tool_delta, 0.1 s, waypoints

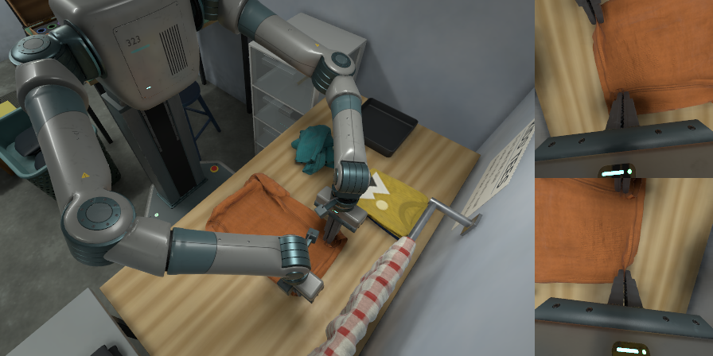R 82 808 201, 15 99 1, 73 -10 -67, 4. L 180 807 350, -5 99 -14, -73 6 69, 3. Base. Camera 1608, 0 82 57, 100 0 0

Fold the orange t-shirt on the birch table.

R496469446501500500496 L497521449498500529502 B500501500
